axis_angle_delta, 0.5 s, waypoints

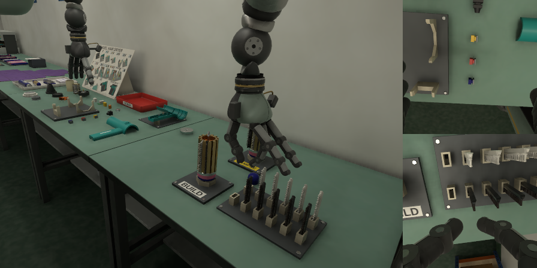R 397 -413 140, -1 -9 -100, 1 -100 9, 14, tips 0 -17 145, 23 103 129, 0 15 146, -23 101 130. L 401 436 183, 0 0 -100, 0 -100 0, 126, tips 0 76 145, 23 -74 147, 0 -74 147, -23 -74 147. Base. Camera -48 -697 404, 67 64 -38, 70 -71 4

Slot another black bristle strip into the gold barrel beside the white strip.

right position: 0.1 -1.1 -1.8; rotation: 0.18 -0.51 -0.84 0.8; gripper: 1.4; thumb: 0.0 0.0 0.0; index: 0.0 0.0 0.0; middle: 0.0 0.0 0.0; ring: 0.0 0.0 -0.1
left position: 0.0 0.1 -0.1
base: 0.0 0.0 0.0
